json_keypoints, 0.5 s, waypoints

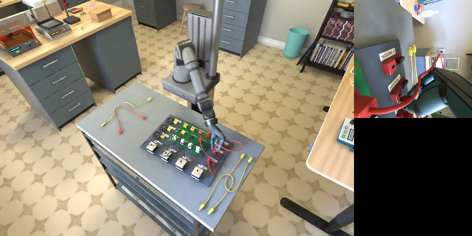R 458 499 902, 61 10 -79, -12 99 4, 3, tips 13 29 104, 13 51 105, 6 37 54. Base. Camera 1003 756 1758, -51 -45 -73, -62 78 -5
{"arm": {"points": [384.7, 486.4, 996.2, 458.9, 487.2, 901.2, 456.2, 510.2, 902.1], "thumb": [12.7, 28.5, 104.4], "index": [12.9, 51.2, 105.5], "middle": [5.6, 37.5, 54.1]}, "base": [0.0, 0.0, 0.000]}

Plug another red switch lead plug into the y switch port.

{"arm": {"points": [387.8, 486.9, 998.5, 461.8, 489.8, 903.5, 459.3, 509.6, 904.3], "thumb": [13.5, 34.8, 103.0], "index": [14.1, 44.1, 103.2], "middle": [5.6, 37.5, 54.3]}, "base": [0.0, -0.1, 0.000]}
